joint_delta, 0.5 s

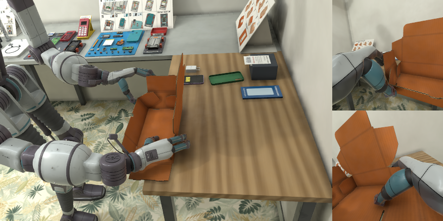R joints 8 14 7 87 89 -44 -26, 630 -220 769, 27 82 -51, 95 -14 29, 88, tips 40 3 150, 30 111 155, 6 111 154. L joints 0 18 -39 116 -59 -52 101, 517 21 829, 66 -26 -70, -72 -50 -49, 100, tips 21 3 153, 30 -118 155, 6 -118 154. Torso joints 551. Base. Camera 748 -985 1531, -12 77 -62, 99 6 -11

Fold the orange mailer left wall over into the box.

R501489507489517500452511t478489498i499498500m500500500 L580542460495576533376499i500499500m500499500 T498 B500500500
